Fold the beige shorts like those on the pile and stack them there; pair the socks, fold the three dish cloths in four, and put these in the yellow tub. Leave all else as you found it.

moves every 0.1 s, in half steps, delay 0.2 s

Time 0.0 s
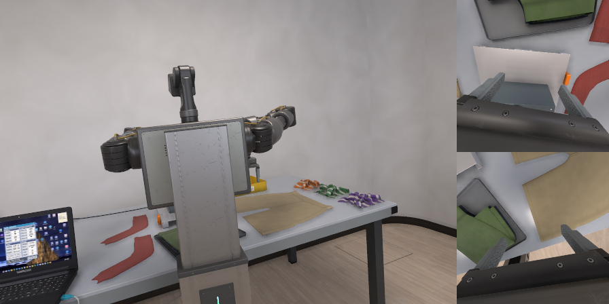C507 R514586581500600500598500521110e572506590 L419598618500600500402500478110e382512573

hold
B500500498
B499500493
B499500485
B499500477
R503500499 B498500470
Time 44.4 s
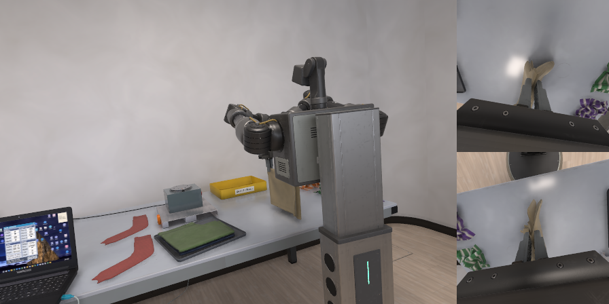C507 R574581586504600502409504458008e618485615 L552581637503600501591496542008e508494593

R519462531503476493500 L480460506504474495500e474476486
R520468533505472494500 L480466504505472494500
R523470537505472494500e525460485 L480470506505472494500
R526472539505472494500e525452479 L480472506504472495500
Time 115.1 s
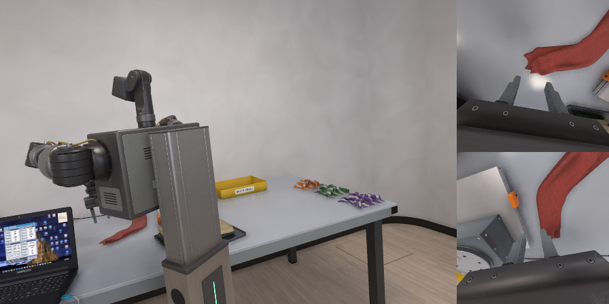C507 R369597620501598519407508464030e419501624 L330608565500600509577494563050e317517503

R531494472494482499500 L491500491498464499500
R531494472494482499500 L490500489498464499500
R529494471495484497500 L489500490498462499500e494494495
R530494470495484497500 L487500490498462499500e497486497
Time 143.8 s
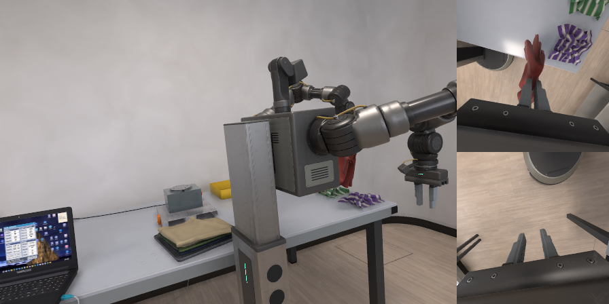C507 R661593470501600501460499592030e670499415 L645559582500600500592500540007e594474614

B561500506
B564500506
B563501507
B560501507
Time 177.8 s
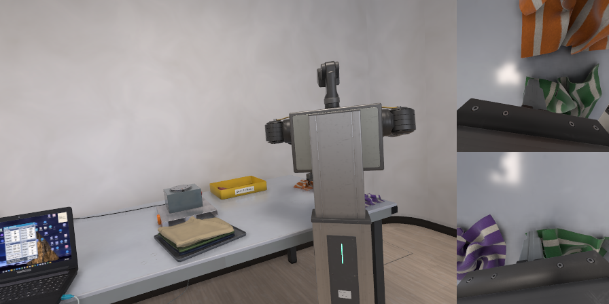C507 R647638651500600500437500577000e692543620 L635638688500600500597500524000e591535661

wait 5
L500508500
hold
hold
hold
R501488498500508500535 L500498500500502500540
R499470497500518500500 L502488501500502500540
R499456497500528500500 L504480502500500500540
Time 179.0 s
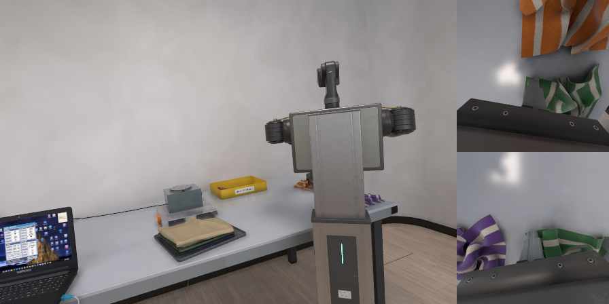C507 R647638651500600500437500578000e692543620 L634638688500600500597500524000e591535661

R499456497501534498500e505470504 L506476501500500500540
R501466498501536498500e499466506 L506482501500500500535
R501480498498536499500e498478504 L506488501
R502488501497538501500e504486500 L505494503
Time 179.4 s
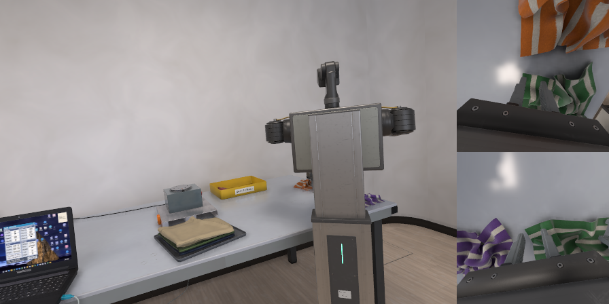C507 R647630651500600501454500589035e694539620 L635635689500600500597500523035e590532662

R504492502499538502500e504484502 L508496502
R505492503500538500500 L506496501
R506492501500536500500 L506494501
R506494501500536500500e504494500 L506496501
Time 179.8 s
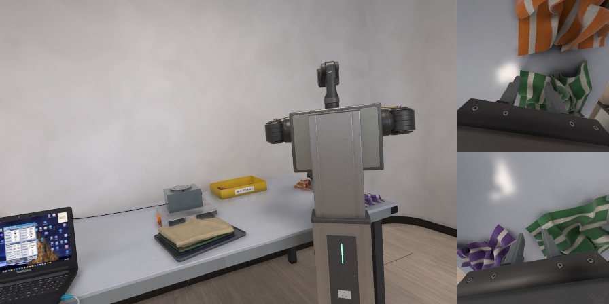C507 R648628651500600500479500598035e694535621 L637634689500600500597500523048e591531661

R505496503500536500500e502486501 L506498501
R505496503500538500500 L504500502
R505498503500538500500 L504500502
R505498503500538500500
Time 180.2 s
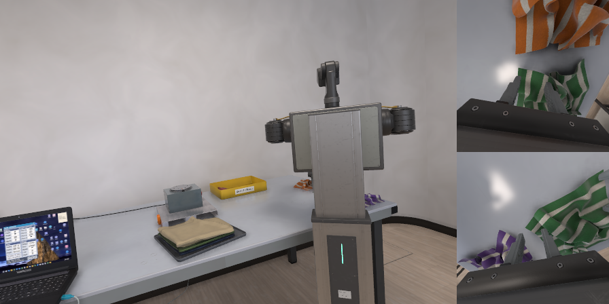C507 R649627652500600500504500600035e695533621 L638633689500600500597500523048e593531660

R505500503500538500500 L504498500
R505502503500536500500e499496502 L504500500
R505502503500536500500e499488502
R505502503500536500500 L502502501
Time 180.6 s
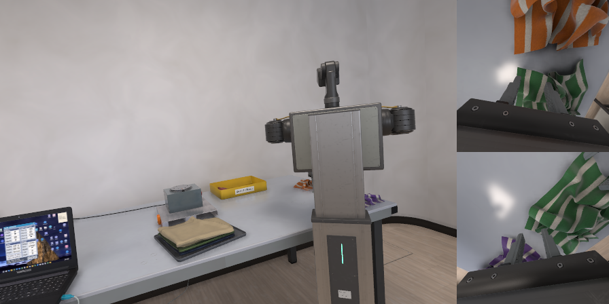C507 R650627652500600500531500595035e696535621 L639633690500600500597500523048e594531660

R504506502500538500500 L502502501
R503510503500538500500
R504510506500538500500 L503504499
R504510506500538500500 L502504501
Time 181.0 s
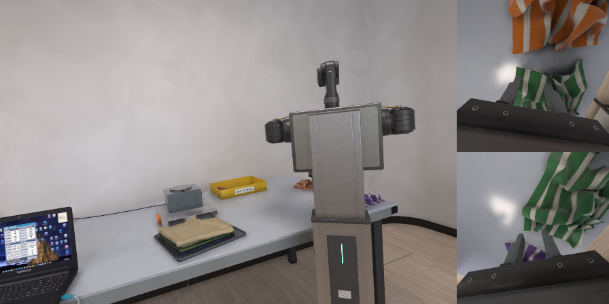C507 R651628653500600500554500584035e696534621 L639633690500600500597500523048e595532660

R502512505500536500500 L500504500
R503510503501528498500 L500504500
R503506503500520500500
R502504501500510500500
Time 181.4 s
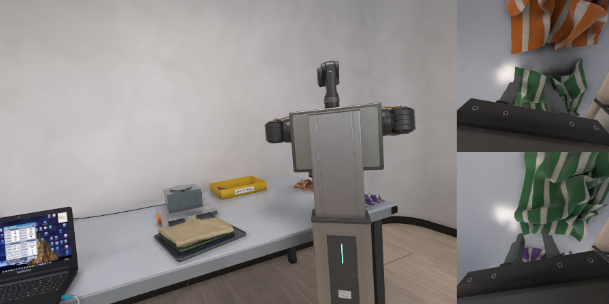C507 R652630654500600500574500567035e696538620 L639634690500600500597500523048e595532659

hold
L500500500
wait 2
R498506499 L499504502
R497518501 L496510505
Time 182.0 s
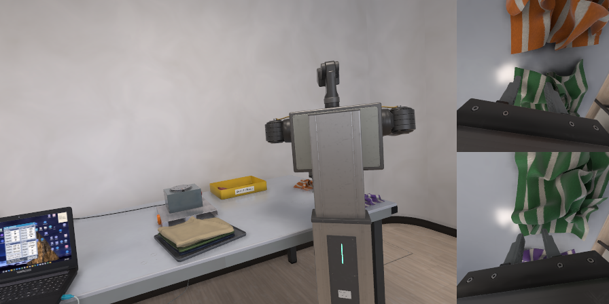C507 R652631654500600500578500563035e696539620 L639634690500600500597500523048e595533659

R497528501 L493514506
R499532502 L493516506
R500528500 L495514506
L499512502
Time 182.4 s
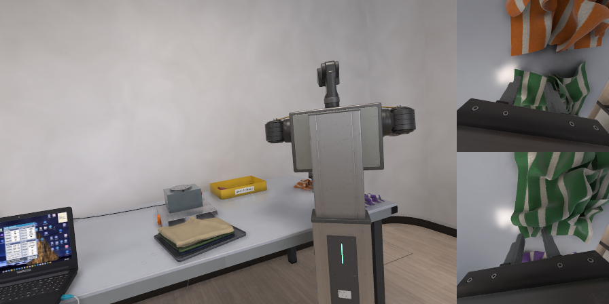C507 R652634654500600500578500563035e695541620 L639636690500600500597500523048e595534659

R500504500 L500508500
R500502500 L501506498
R500506500 L500508500
R500506500
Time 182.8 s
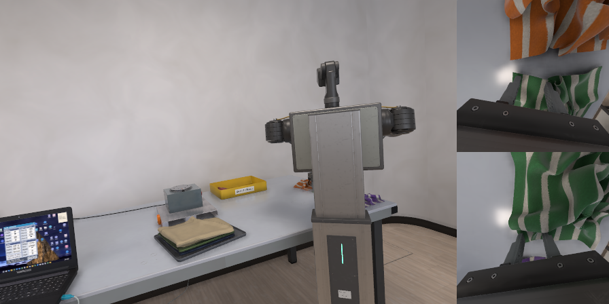C507 R652637654500600500578500563035e694544619 L638638691500600500597500523048e596536659

R500506500
R500508500
hold
hold
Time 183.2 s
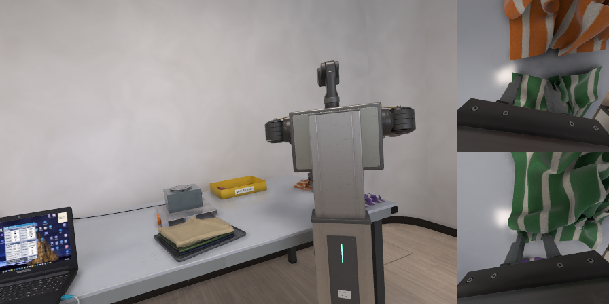C507 R652638654500600500578500563035e694544619 L638638691500600500597499523048e596536659

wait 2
R500506500499500502465 L499506497498500499490
L498506499498500499490
L498506499499500502490
L498508499499500502490
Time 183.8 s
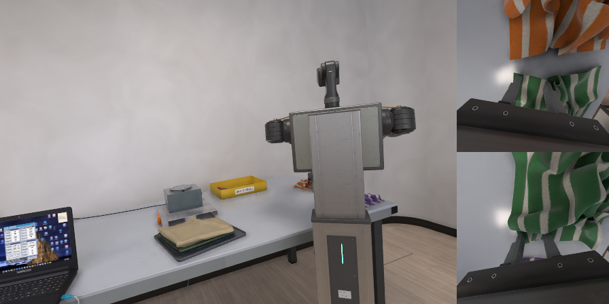C507 R652638654500600501578499563028e694544619 L638638691501600500597499523039e595536659

L498508499499500502490
L498506499499500502490
L498508499499500502490
L497508501499500502491
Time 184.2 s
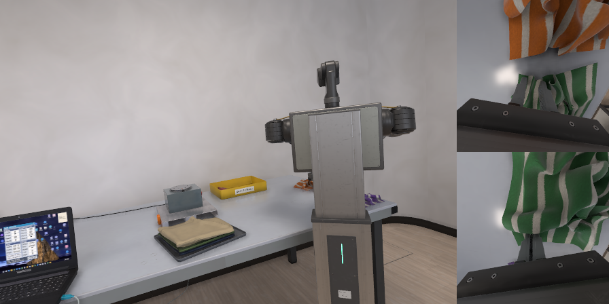C507 R651638654500600501578500563002e694544619 L638638691501600500597499523019e595536659

L497508501499500502492
L498508499499500502495
R502506501 L498508499
hold
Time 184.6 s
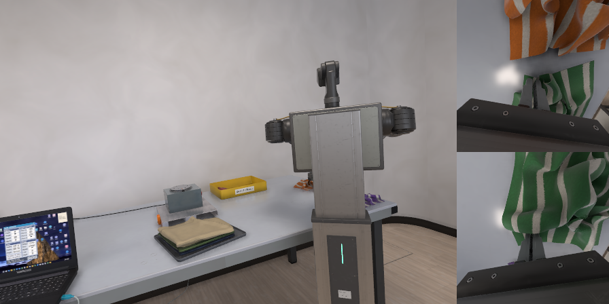C507 R651638654500600501578500563002e694544619 L638638691501600500597499523003e595536659

hold
hold
L500506500
hold
L500508500
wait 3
R500508500
hold
hold
R502506501
hold
hold
L500506500
hold
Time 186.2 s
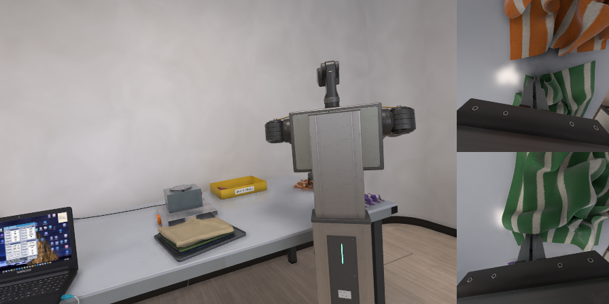C507 R652638654500600500578500563002e694544619 L638638691500600500597500523003e596536659

L500508500
hold
hold
hold
R501508498
hold
hold
R502506501
L500506500
hold
L500508500
hold
hold
R502508501
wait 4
R501506498
hold
R502508501
